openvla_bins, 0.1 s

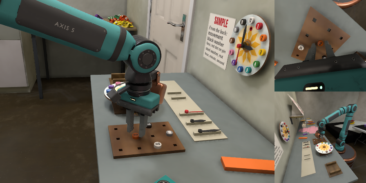R -3 110 692, -5 91 41, -83 -26 49, 30. Base. Camera 414, 5 -91 -41

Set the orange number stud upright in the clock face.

128 130 129 128 128 128 70 128 128 128
